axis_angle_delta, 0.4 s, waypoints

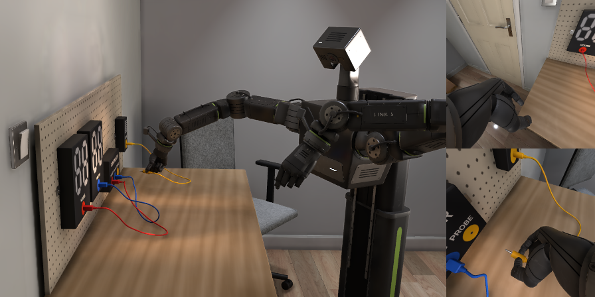R 515 -560 85, 59 22 -78, -35 -80 -49, 2, tips 15 28 90, 16 46 91, 6 38 52, -8 36 47, -19 35 43. L 419 233 281, 1 -55 -84, -87 -41 26, 13, tips 12 -21 104, 13 -57 105, 6 -36 62, -8 -34 55, -18 -32 50. Base. Camera 1065 1226 654, -42 -87 -24, -90 43 3

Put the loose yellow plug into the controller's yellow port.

right position: 4.5 -2.2 -0.4; rotation: 0.10 -0.19 -0.98 3.1; gripper: 0.0; thumb: 0.2 1.4 -0.7; index: 0.3 -1.2 -0.7; middle: 0.0 0.0 0.0; ring: 0.0 -0.1 0.1; little: 0.0 0.0 0.0
left position: 0.0 0.0 0.0; gripper: 1.3; thumb: 0.0 0.0 0.1; index: 0.0 0.0 0.0; ring: 0.0 -0.1 0.0; little: 0.0 0.0 -0.1
base: 0.0 0.0 0.0
